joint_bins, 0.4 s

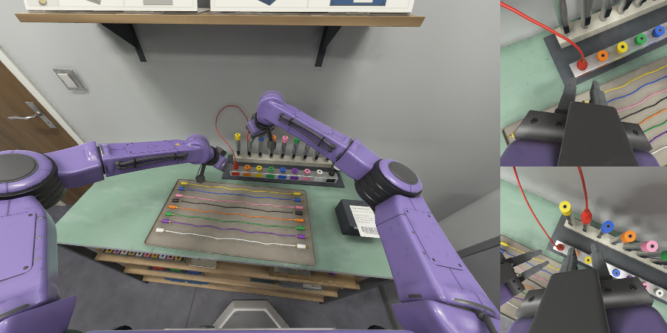R joints 91 16 101 66 -83 -87 47, 688 -22 217, 49 19 -85, 48 -88 7, 28. L joints 111 35 57 94 -76 -42 31, 628 96 113, 47 -34 -82, -63 -77 -4, 28. Torso joints 733. Base. Head 0 46. Camera 129 0 620, 70 0 -72, 0 -100 0

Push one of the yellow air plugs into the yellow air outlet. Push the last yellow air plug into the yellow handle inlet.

143 128 116 139 175 74 134 77 139 119 125 119 170 69 99 76 128 128 128 128 128 128
